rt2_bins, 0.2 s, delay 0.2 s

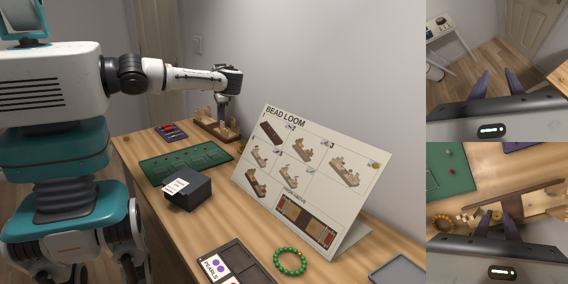R 399 -590 52, 0 0 -100, 100 -8 0, 35. L 516 262 314, 69 -14 -71, -20 -98 0, 46. Camera -737 -292 586, 86 -19 -47, -23 -97 -2

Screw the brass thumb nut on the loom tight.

0 128 128 128 126 129 212 186 128 128 128 128 128 128 163
